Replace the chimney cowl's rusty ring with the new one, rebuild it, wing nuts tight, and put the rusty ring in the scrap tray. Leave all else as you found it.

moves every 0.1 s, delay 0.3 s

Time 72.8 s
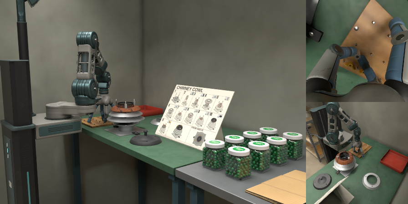C509 R423600738500600500456500590009t500487658i597500656m500515657r403500656e411481692

Ri515500492m500503500r485500492
Rt500497500i519500489m500501500r481500489
R501492500i517500488r484500489
R501480500i512500491r488500491
R503465497i507500494r493500494
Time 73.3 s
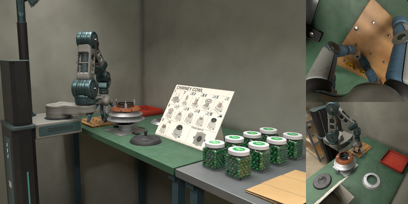C509 R423600738500600500456500590022t500480657i605500652m500521657r395500652e411480692

R506454496r496500496
R512450492i502500498
R517450489
R523452486r499500499
R527455483499499500500
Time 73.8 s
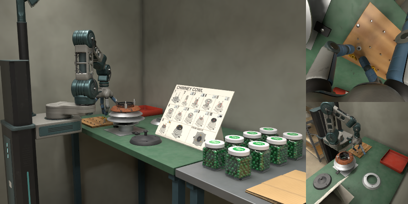C509 R425586737500600500456500590022t500479658i623500639m500521657r378500640e408479680

R531459480499498500500
R534462478500496500500e496498493
R538469476499495500500
R541478473499494500500
R545487473500494500500
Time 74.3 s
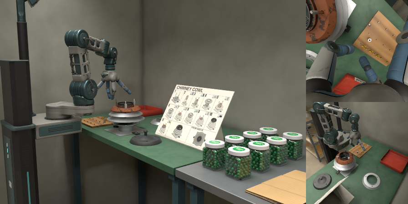C509 R437561729500600501454499589022t500479658i624500639m500521657r376500638e402480668

R547495471500494499500
R546502470499494499500
R543509472499495499500
R531517480
R515524490500499499500
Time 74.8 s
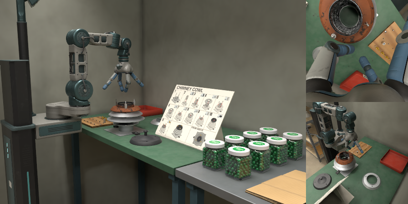C509 R459550715499600501445499584022t500479658i624500639m500521657r376500638e404479669

R504520498
R501509500
hold
hold
R500506501
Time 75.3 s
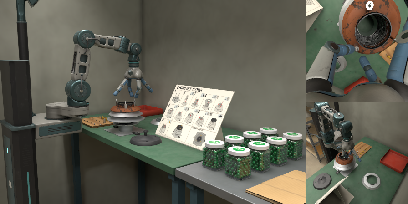C509 R472559706499600500441499581022t500479658i624500639m500521657r376500638e411480671

R500512501
R500514500
R500514500
R500512500
R500508500t500505500m500495500
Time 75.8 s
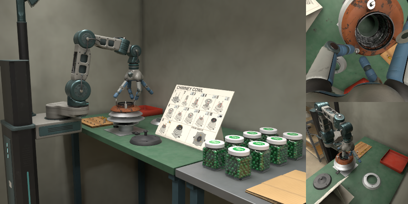C509 R472562707500600500441500581022t500479658i624500639m500521657r376500638e411480672

R500505500
Rt500506500m500495500
R500501500t500506500m500495500
Rt500501500m500499500
Rt500503497m500495497r501500500
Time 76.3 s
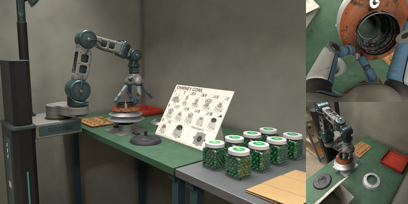C509 R472567706500600500441500581015t500483658i624500639m500517657r376500638e413481672

R500500500t500506495i497500503m500490494r503500503
R500496500t500508495i493500506m500487493r507500506
R500491500i493500506m500489494
R500484500t500507497i493500506r507500505
R500479500i493500505m500489494r507500505
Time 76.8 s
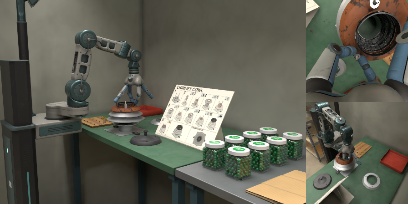C509 R472567706500600500441500581011t500485657i623500639m500515657r377500639e413481672

R500477500i493500505r507500505
R500478500i494500504r507500505
R500486500i493500505r507500505
Ri494500504r507500504
Ri496500502r506500503
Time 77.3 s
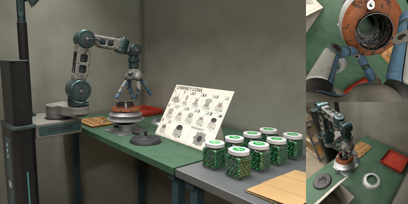C509 R472559706500600500441500581010t500486657i612500648m500515657r388500647e411480671

Ri501500500r504500502
R499499501i499500500r505500503
R494491504i498500501r505500503
R487484510i499500500r504500502
R474487520i497500501r501500500
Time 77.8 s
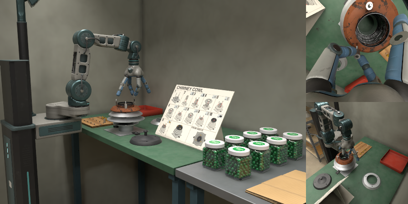C509 R472555706500600500441500581010t500486657i605500652m500515657r397500653e410480671

R462496529
R457502533i495500502r501500500
R456505533i495500502
R457512533500499501500
R458519532
